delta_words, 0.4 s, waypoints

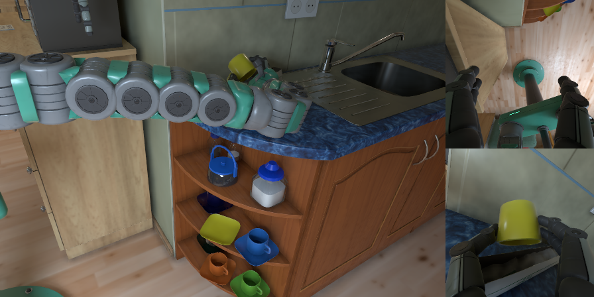R 86 336 972, -44 -2 90, 79 -50 37, 59, tips 0 -40 145, 12 35 146, -12 38 146. L -365 209 913, 0 100 0, 44 0 -90, 126, tips 0 75 145, 12 -74 147, -12 -74 147. Camera 928, 3 55 84, 100 -5 0

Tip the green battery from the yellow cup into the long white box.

R right 4 down 1 near 3 tipaway 3 tipleft 5 close 15t500535490i500474494m500471493 L right 0
